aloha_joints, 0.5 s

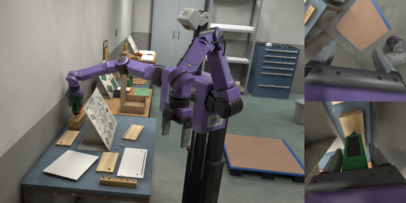R joints 116 78 33 52 76 84 -104, 366 -765 164, -14 -19 -97, 77 -64 1, 68. L joints 170 -18 -24 112 45 -80 -8, 428 323 422, 0 0 -100, 0 100 0, 94. Torso joints 828. Base. Camera 1055 1021 878, -56 -76 -33, -82 57 7
[2.961, -0.310, -0.418, 1.946, 0.782, -1.393, -0.139, 1.00, 2.023, 1.370, 0.577, 0.901, 1.328, 1.465, -1.810, 0.72, 0.828, 0.000, 0.000, 0.000]

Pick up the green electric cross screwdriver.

[2.962, -0.311, -0.417, 1.947, 0.782, -1.393, -0.138, 1.00, 2.012, 1.366, 0.580, 0.893, 1.343, 1.456, -1.813, 0.38, 0.828, 0.000, 0.000, 0.000]
